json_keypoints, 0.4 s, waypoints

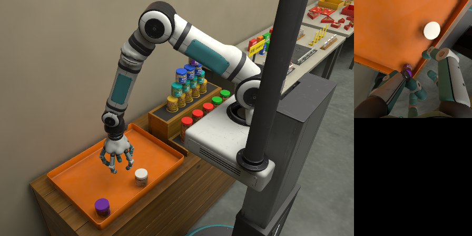R 475 248 204, 0 -1 -100, -90 44 -1, 63, tips 0 28 100, 43 -14 147, 27 36 147, -27 36 147, -42 -14 147. Base. Camera -273 795 1141, 50 -62 -61, -76 -65 4
{"arm": {"points": [474.6, 248.4, 323.8, 511.9, 229.2, 204.0, 437.9, 265.9, 203.6], "thumb": [0.0, 28.0, 99.8], "index": [42.6, -14.0, 146.7], "middle": [26.6, 36.4, 146.9], "ring": [-26.6, 36.0, 147.1], "little": [-42.4, -14.0, 146.6]}, "base": [0.0, 0.0, 0.000]}

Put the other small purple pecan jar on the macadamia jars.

{"arm": {"points": [446.4, 379.1, 236.7, 486.9, 368.9, 116.9, 407.3, 390.0, 116.5], "thumb": [0.0, 28.0, 100.5], "index": [42.6, -13.9, 146.9], "middle": [27.0, 36.7, 146.7], "ring": [-26.7, 35.9, 147.0], "little": [-43.2, -14.5, 147.4]}, "base": [0.0, 0.1, 0.000]}
